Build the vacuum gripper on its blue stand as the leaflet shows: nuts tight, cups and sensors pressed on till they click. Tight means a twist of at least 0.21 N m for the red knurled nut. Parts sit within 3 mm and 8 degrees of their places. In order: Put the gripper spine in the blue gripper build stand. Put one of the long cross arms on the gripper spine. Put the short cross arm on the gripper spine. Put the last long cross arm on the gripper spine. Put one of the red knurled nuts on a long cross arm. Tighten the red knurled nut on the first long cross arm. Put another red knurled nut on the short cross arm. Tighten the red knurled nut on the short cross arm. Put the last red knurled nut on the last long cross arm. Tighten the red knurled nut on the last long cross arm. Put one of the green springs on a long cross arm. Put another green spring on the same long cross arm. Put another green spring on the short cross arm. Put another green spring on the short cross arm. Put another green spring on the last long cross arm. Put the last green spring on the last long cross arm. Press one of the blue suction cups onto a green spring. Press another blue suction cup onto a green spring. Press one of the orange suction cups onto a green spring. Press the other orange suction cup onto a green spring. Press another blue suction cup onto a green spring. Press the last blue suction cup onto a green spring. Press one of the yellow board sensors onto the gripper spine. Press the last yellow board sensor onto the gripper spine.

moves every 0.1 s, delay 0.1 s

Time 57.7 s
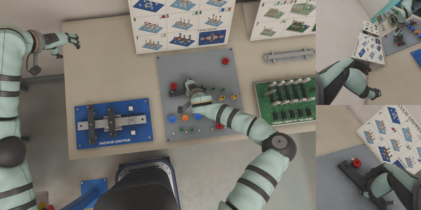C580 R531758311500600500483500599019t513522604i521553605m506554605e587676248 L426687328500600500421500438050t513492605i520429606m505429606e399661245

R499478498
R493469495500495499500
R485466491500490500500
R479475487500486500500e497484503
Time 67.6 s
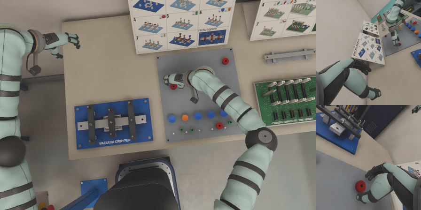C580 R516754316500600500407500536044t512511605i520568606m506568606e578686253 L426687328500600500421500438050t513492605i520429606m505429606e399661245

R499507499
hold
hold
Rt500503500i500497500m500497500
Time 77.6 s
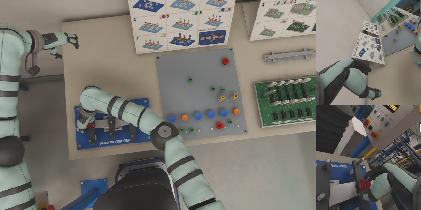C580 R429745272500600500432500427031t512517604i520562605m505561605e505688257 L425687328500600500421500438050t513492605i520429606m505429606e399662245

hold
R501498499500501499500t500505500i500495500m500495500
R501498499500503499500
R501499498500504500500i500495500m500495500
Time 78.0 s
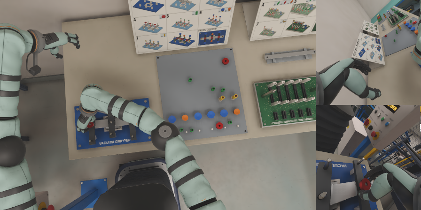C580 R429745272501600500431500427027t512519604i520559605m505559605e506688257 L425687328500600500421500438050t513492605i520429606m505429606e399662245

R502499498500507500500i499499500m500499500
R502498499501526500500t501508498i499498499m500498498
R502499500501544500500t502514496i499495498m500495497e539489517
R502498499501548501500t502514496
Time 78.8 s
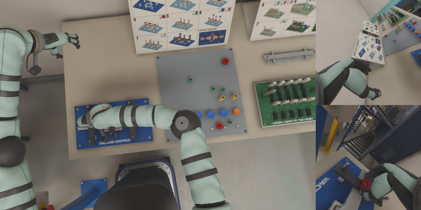C580 R429746272502600501401502517022t512522604i520557605m506557605e520673264 L425687328500600500421500438050t513492605i520429606m505429606e399661245

R501498498500545500500
R501498499501551501500
R500498500502554501500
R500498499501555500500
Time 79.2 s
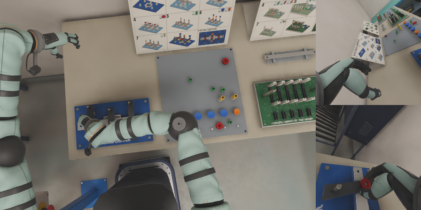C580 R429746272501600499430501571022t512522604i520557605m506557605e517679263 L425687328500600500421500438050t513492605i520429606m505429606e399661245

R500498499501555499500
R500497499501553499500
R501497499501536499500
R501497499501514499500
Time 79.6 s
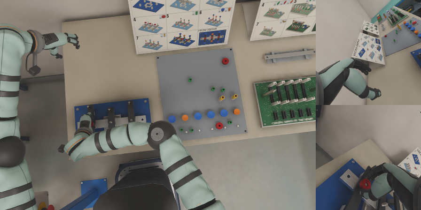C580 R429746272500600500511501599022t511522604i520556605m506557605e498682254 L425687328500600500421500438050t513492605i520429606m505429606e399661245

hold
hold
R501498499500499500500t503510498i499496500m499495499
R501498499500498500500t501504499i500498500m500498499
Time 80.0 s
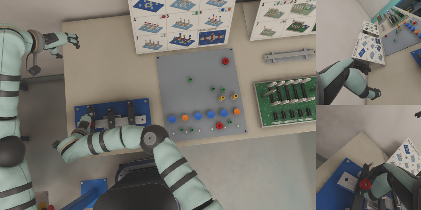C580 R429746272500600500517500598022t511521604i520556605m506557605e497681254 L425687328500600500421500438050t513492605i520429606m505429606e399661245

R501498499500497499500t499500500i500500499m501500500
R501498499500493500500t500499500i500501500m501501500
R501498499500474500500t500499500i500502500m500502500e520498512
R502499499500455500500t500498500i500502500m500502500
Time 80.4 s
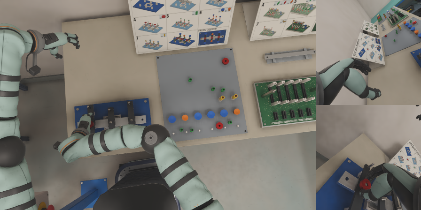C580 R429745272500600500511500599025t511520604i520558605m506558605e498682255 L425687328500600500421500438050t513492605i520429606m505429606e399661245

R503499499499448500500
R503499499499446500500e539498515
R502499499499445500500m500501500
R501499499499446500500
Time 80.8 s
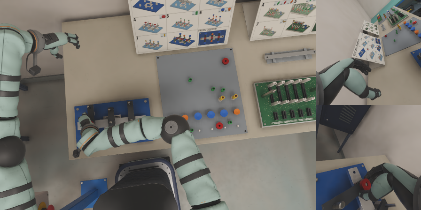C580 R429746272501600500440501580029t511518604i520559605m506560605e514681262 L425687328500600500421500438050t513492605i520429606m505429606e399661245

R501498499499451501500e513487506
R501497500499456501500
R500497501499457501500e501515498
R500498500499454501500
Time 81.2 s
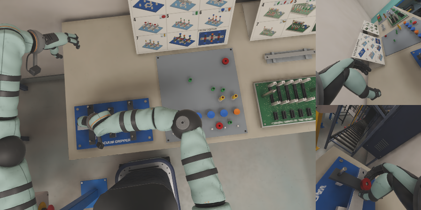C580 R429746272502600501401502517030t511518604i520560605m506561605e521676264 L425687328500600500421500438050t513492605i520429606m505429606e399662245

R501499499499451500500t501500500
R501498499499448500500i500501501
R500498498499453501500
R500499497499473501500
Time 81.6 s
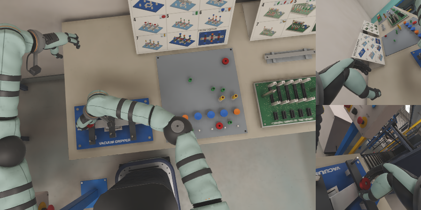C580 R429745273501600501416502445030t512518604i520561605m506561605e512688260 L425687328500600500421500438050t513492605i520429606m505429606e399661245

hold
hold
Rt501500500
hold
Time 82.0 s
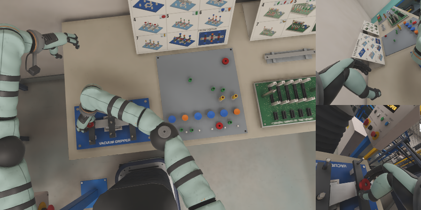C580 R429746272500600500432500427031t512518604i520561606m506561605e505689256 L425687328500600500421500438050t513492605i520429606m505429606e399661245

Rt500501500i500497500m500498500
R501498498501501500500t500505500i500494500m500495500
R501497498501502500500
R502497499500503500500t500501500i500498500m500499500
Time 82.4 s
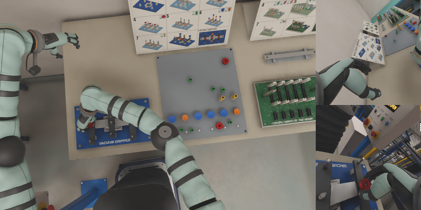C580 R429746272501600500431501428027t513519604i520558606m506559605e506689256 L425687328500600500421500438050t513492605i520429606m505429606e399661245

R502498499500504501500t501505499i499497499m499499499
R501498499500520500500t501511497i499494498m499496498
R501498500501540500500t501514497i499493498m500494498e536492516
R502498499501548501500t501513497m500495498
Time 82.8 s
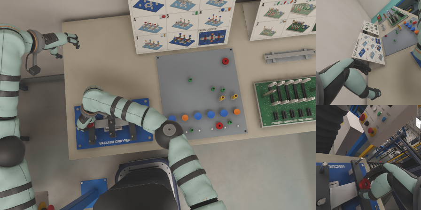C580 R429746272502600501415502447023t513520604i520556605m505556605e515687261 L425687328500600500421500438050t513492605i520429606m505429606e399661245

R502498499500546501500t501514497i498493498
R501498499500543501500
R501498498500542501500t502512497e502484503
R501498498499542501500e501507499
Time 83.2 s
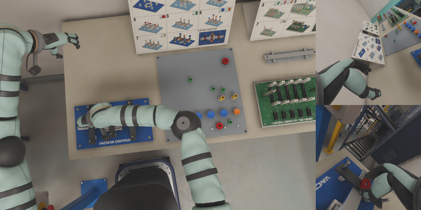C580 R429746272501600501401501513022t512522604i520556605m505557605e521676264 L425687328500600500421500438050t513492605i520429606m505429606e399661245

R501498499500545501500
R501498499501551500500
R501498499501554500500
R500498499501555500500t502510497
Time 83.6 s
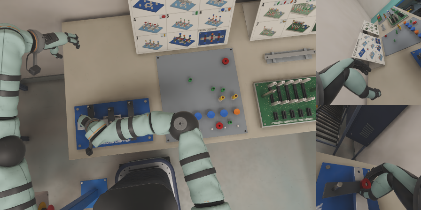C580 R429746272500600499435501576022t512522604i520557605m505557605e514681262 L425687328500600500421500438050t513492605i520429606m505429606e399661245

R500498500501555500500
R501498499501554499500e457500479
R501497498501540499500t503513497
R501497499501518499500
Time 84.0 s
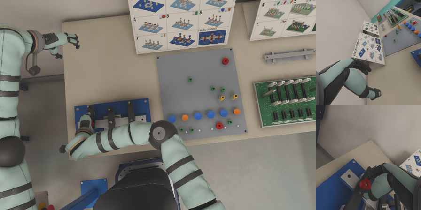C580 R429746272499600500509500600022t512521604i520556605m505557605e498681254 L425687328500600500421500438050t513492605i520429606m505429606e399661245

R502497499
hold
Rt502508498i500495498m500497499
hold
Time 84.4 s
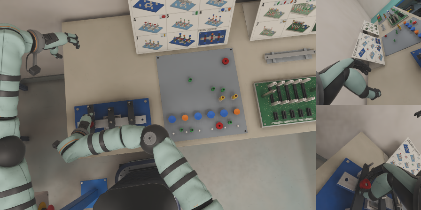C580 R429746272500600500518500598022t512521604i520556605m505557605e497681254 L425687328500600500421500438050t513492605i520429606m505429606e399661245

Rt501506499i500496499m500498500
R501498499500499500500t500502500i499499500m500499500
R501498499500498500500t500499500i499501500m500501500
R501498499500497500500t500499500i499501500
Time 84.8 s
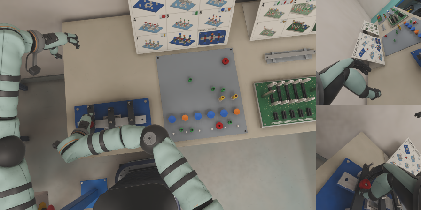C580 R429746272500600500517500599024t512520604i520557605m505557605e497681254 L425687328500600500421500438050t513492605i520429606m505429606e399661245

R502498499500491500500t500499500i500502500m500502500
R502498499500472500500t500498500i500502500m500503500
R502499499500454500500i500502500m500502500
R502499499500447500500e540500518
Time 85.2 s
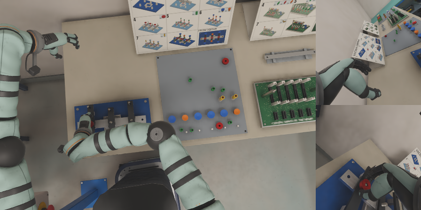C580 R429745272500600500486500599029t512518604i520559605m505560605e502682257 L425687328500600500421500438050t513492605i520429606m505429606e399661245

R502499499500446500500i500502500
R502499499499445500500
R501499499499446500500m500501500
R501498499499451501500e511484505
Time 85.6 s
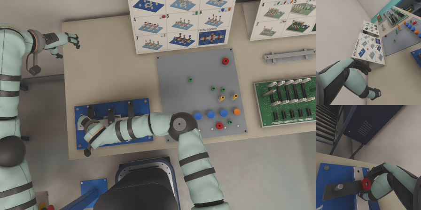C580 R429746272502600500417501556031t512518604i520561605m505561605e518681263 L425687328500600500421500438050t513492605i520429606m505429606e399661245

R501497500499456501500
R500497501499457500500e500515497
R500498500499454500500
R501498499499451501500
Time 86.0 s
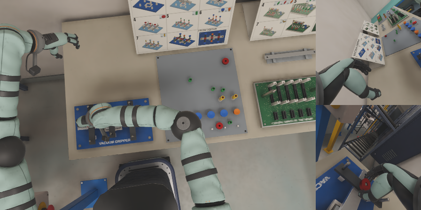C580 R429746272502600501402502480031t512518604i520561605m505561605e520683263 L425687328500600500421500438050t513492605i520429606m505429606e399661245

R501498499499448501500
R500499498499454500500
R500499497500475500500
hold
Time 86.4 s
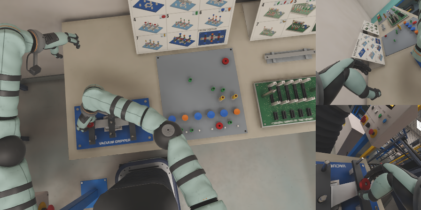C580 R429746272500600500430500429031t512518604i520561605m505561605e507689257 L425687328500600500421500438050t513492605i520429606m505429606e399661245

hold
R502498499500500500500
hold
hold
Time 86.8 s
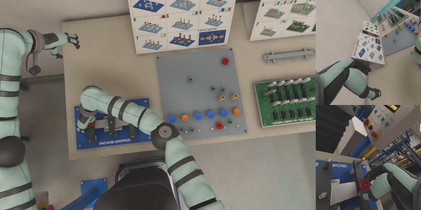C580 R429746272500600500432500427031t512518604i520561605m505561605e505689256 L425687328500600500421500438050t513492605i520429606m505429606e399661245

R501498499501501500500t501505500i500496500m500496500
R501498499500502500500i500495500m500495500
R502499499500504500500t500505500i500495500m500495500
R502499498500508500500t500502500i500500499m500500499
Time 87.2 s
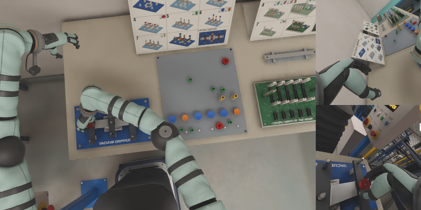C580 R429746272500600500430500429025t512520605i520558605m505558605e506689256 L425687328500600500421500438050t513492605i520429606m505429606e399661245

R501498498500526500500t501506498i500499499m500499499
R501499499501544500500t502511497i500497499m500498499e538489517
R502499499501548501500t503512497i499495499m500497499
R502498498500545501500t503512497m500496499
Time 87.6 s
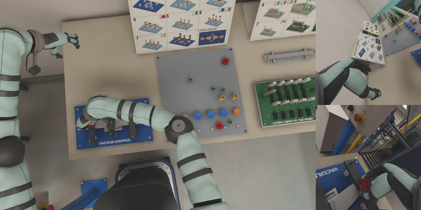C580 R429746273501600501403502477023t512522604i520558605m505557604e519683263 L425687328500600500421500438050t513492605i520429606m505429606e399661245

R501498497500543501500t503512497i499493499e504470507
R501499497500542501500m500495498e502492502
R500498497500542501500t503513497i499492498m500494498
R500498498500547501500i499492498
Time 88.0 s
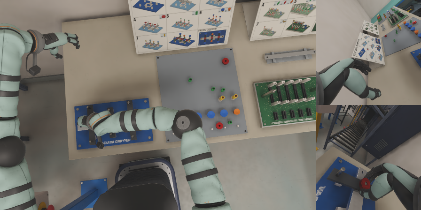C580 R429746272501600500409501541022t512522604i520558605m505556604e520677264 L425687328500600500421500438050t513492605i520429606m505429606e399661245

R500498499501552501500
R499498499501554500500
R499498499501555500500
R499498499502555500500
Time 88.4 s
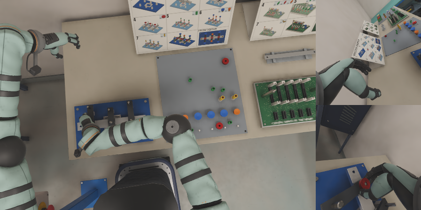C580 R429746272500600499458501591022t512521604i520557605m505555604e513680261 L425687328500600500421500438050t513492605i520429606m505429606e399661245

R499498499502552499500
R499497499501533499500
R499497500501512499500t505515496m500496499
hold
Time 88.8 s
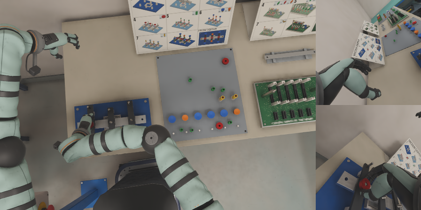C580 R429746272500600500517500598022t510521604i520557605m505556604e498682254 L425687328500600500421500438050t513492605i520429606m505429606e399661245

hold
R501498499500500500500
hold
hold
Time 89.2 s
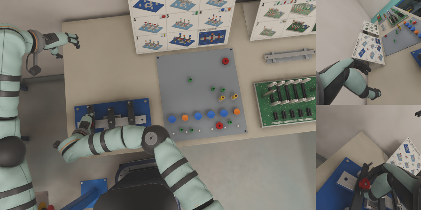C580 R429746272500600500518500598022t511522604i520557605m505556605e498682254 L425687328500600500421500438050t513492605i520429606m505429606e399661245

hold
R499498499501499500500t505513497i499494499
R499498500501498500500t502506499i499497499m500498499
R499498500500497500500t500499500i500500499m500501500
R499498500500493499500i500501500
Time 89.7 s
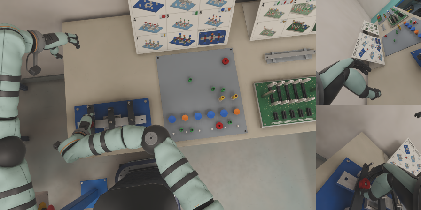C580 R429746272500600500516500599023t511521604i520557605m505556605e498682254 L425687328500600500421500438050t513492605i520429606m505429606e399661245

R500498500500474499500t500499500i500502500m500502500
R501499499500455500500t501498500i500503501m500502500
R502498499500447500500i500502500m500502500e540499519
R502498499499446500500
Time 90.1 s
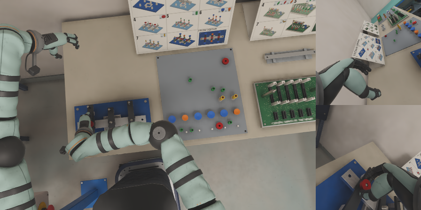C580 R429746272501600500478500598027t511519604i520559605m505559605e506683258 L425687328500600500421500438050t513492605i520429606m505429606e399661245

R502498499499446500500m500501500e533494512
R502499499499446500500t501499500m500501500
R501499499499449500500i500501500m500501500
R500497500499454501500m500501500
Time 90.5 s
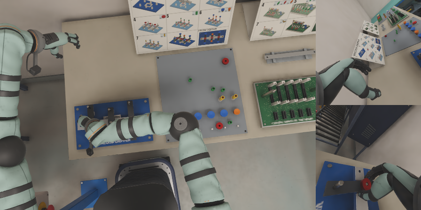C580 R429746271502600500409502541030t512518604i520561605m505561605e521679264 L425687328500600500421500438050t513492605i520429606m505429606e399661245

R500497502500456501500
R500498501500455501500
R501498499499452501500
R501498499499449500500
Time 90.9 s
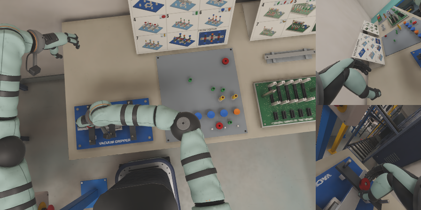C580 R429746272502600501402502482031t512517604i520561605m505561605e520683263 L425687328500600500421500438050t513492605i520429606m505429606e399661245

R500498498499453500500
R500499497499473500500
hold
R502498499501499500500
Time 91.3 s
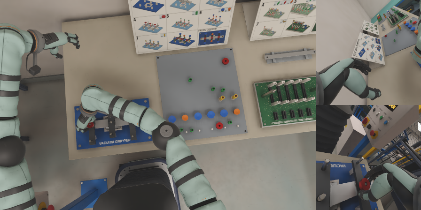C580 R429746272500600499431500428031t512517604i520561605m505561605e506689256 L425687328500600500421500438050t513492605i520429606m505429606e399661245

R503498499
hold
hold
R501498499500501499500t500504500i500497500m500497500
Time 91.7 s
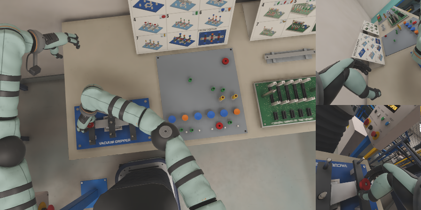C580 R429746272500600500432500427031t512517604i520561605m505561605e505689256 L425687328500600500421500438050t513492605i520429606m505429606e399661245

R501498499500502499500t500505500i500496500m500496500
R501498498500503500500m500496500
R502498498500508500500t500501500i500496500m500496500
R502498499501526500500t501504499i500499500m500499500e527497512
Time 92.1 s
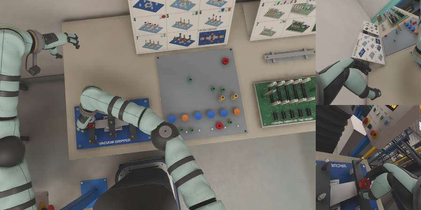C580 R429746272501600500428501430025t512520604i520558605m505557605e507689257 L425687328500600500421500438050t513492605i520429606m505429606e399661245

R501499500501544500500t502509498i499498499m500498499
R502499499501549501500t502512497i499497499m500497498
R502498498501547501500t502512497i499495499m500496498
R501498498500544501500t502513497i499494499
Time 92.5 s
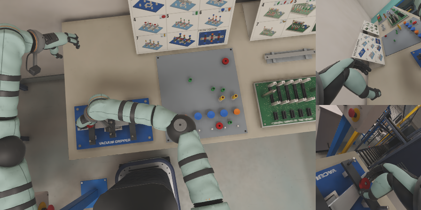C580 R429746272502600501402502478023t512522604i520558605m505556604e519684263 L425687328500600500421500438050t513492605i520429606m505429606e399661245

R500498497499541501500t502512497e499484502
R500498497500540501500t502513497i499492499m500494499
R500498498501546501500t503513497
R500498499501552500500
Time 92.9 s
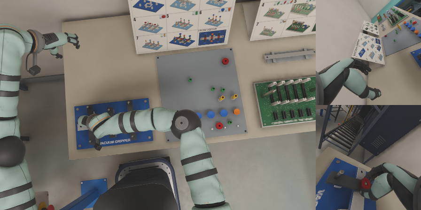C580 R429746272501600499413502550022t511523604i520558605m505556605e518677264 L425687328500600500421500438050t513492605i520429606m505429606e399661245

R499498499501554500500
R499498499502555500500
R499498499502554499500t504512497i499495498m500497498
R499498499501551499500t504511498i499496499m500498499
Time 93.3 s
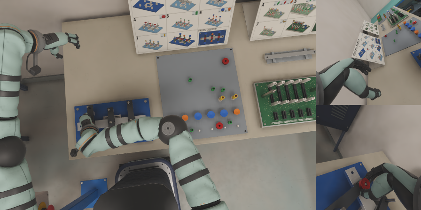C580 R429746272500600499468501595022t511522604i520556605m505555605e508679260 L425687328500600500421500438050t513492605i520429606m505429606e399661245

R499497499501534499500t505510498i500497499
Rt505511498i500496499
R500498500501502499500m500496499
hold
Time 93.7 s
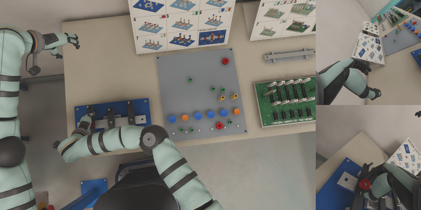C580 R429746272500600500518500598022t510521604i520557605m505556605e497680254 L425687328500600500421500438050t513492605i520429606m505429606e399661245

R501498499500500500500
hold
hold
hold
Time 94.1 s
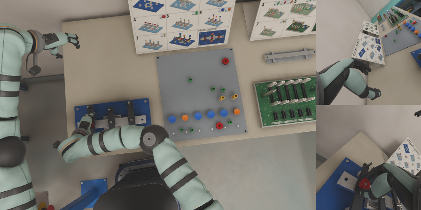C580 R429746272500600500518500598022t511522605i520557605m505556605e497680254 L425687328500600500421500438050t513492605i520429606m505429606e399661245

hold
R500498500500499499500t503505499i499498499m500498499
R499498500500498499500t499500500i500499500m500499500
R499498500500497499500t500499500i500501500m500501500
R500499499500492500500t501499500i500502500m500502500
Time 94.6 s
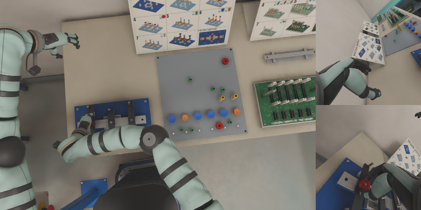C580 R429746272500600500515500599024t510520605i520557605m505556605e497680254 L425687328500600500421500438050t513492605i520429606m505429606e399661245

R501499499500474500500t501499500i500503500m500503500
R501499499500456499500t501498500i500504500m500503500
R502498499500447500500t500497500i500502500m500503500e540499519
R503498499499445500500
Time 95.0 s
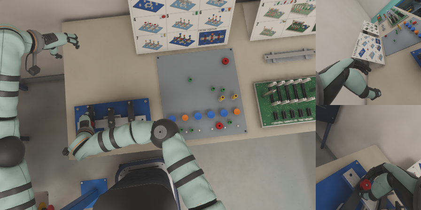C580 R429746272501600500468500595029t511518605i520561605m505560605e505680258 L425687328500600500421500438050t513492605i520429606m505429606e399661245

R502498499499445500500t501499500
R501499499499446500500
R501499499499451500500e511485505
R501498501499456500500t501500500
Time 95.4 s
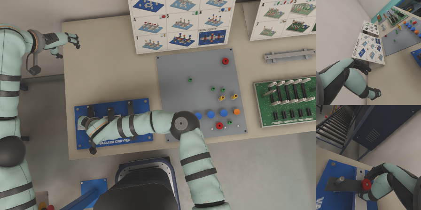C580 R429746271502600500409502541032t512517605i520561605m505561605e519678264 L425687328500600500421500438050t513492605i520429606m505429606e399661245

R500497502500457500500e502515498
R500497501499454501500
R501498500498451501500
R501498499499448501500
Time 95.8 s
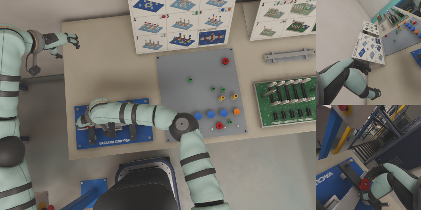C580 R429746272502600501404502473032t512517605i520561605m505561605e520682263 L425687328500600500421500438050t513492605i520429606m505429606e399661245

R501499498499453500500
R500499497500473500500
R500498497
hold
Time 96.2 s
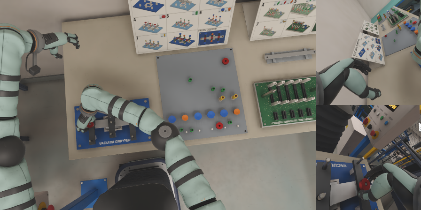C580 R428746272500600500431500428032t512517605i520561605m505561605e505689256 L425687328500600500421500438050t513492605i520429606m505429606e399661245

R503498499500500500500
hold
hold
R501498499501501499500t500505500i500497500m500496500
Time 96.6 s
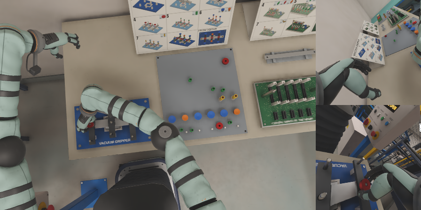C580 R429746272500600500431500427032t512517605i520561605m505561605e505689256 L425687328500600500421500438050t513492605i520429606m505429606e399661245

R501498499501502500500t500506500i500496500m500495500
R501499498500503500500i500496500m500495500
R502499498500507500500t500502500i499500500m500500499
R502498499501526500500t501507498i500499499m500499499
